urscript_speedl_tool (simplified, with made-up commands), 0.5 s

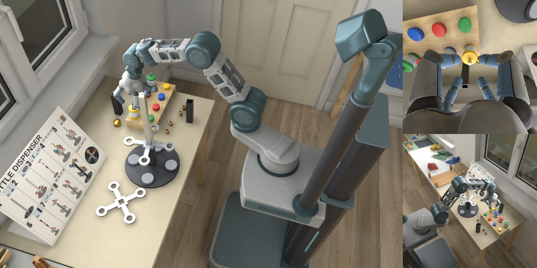R -271 1119 1069, -19 98 9, -93 -15 -33, 60, tips 0 -40 157, 39 0 157, 0 39 157, -39 0 157. Base. Camera 1281, 2 78 62, 100 -2 0

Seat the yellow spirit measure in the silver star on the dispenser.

speedl(in_tool([0.002, -0.004, 0.020, 0.00, 0.00, 0.00]), a=5)
rq_move(160)
set_thumb([0.000, 0.000, 0.000])
set_index([0.000, 0.000, 0.000])
set_middle([0.000, 0.000, 0.000])
set_ring([0.000, 0.000, 0.000])
set_base([0.000, 0.000, 0.000])
